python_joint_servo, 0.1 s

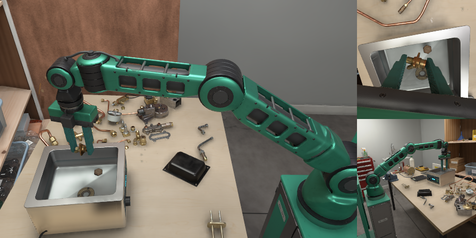R joints 7 53 -1 43 -4 83 -82, 1050 -160 181, 0 0 -100, -98 20 0, 45. Camera 774 501 830, -3 -79 -62, -100 1 4
arm.servo_j([0.128, 0.927, -0.012, 0.750, -0.067, 1.455, -1.434])
arm.gripper.move(0.045)

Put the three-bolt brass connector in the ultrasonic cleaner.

arm.servo_j([0.084, 0.965, -0.012, 0.776, -0.056, 1.389, -1.402])
arm.gripper.move(0.035)
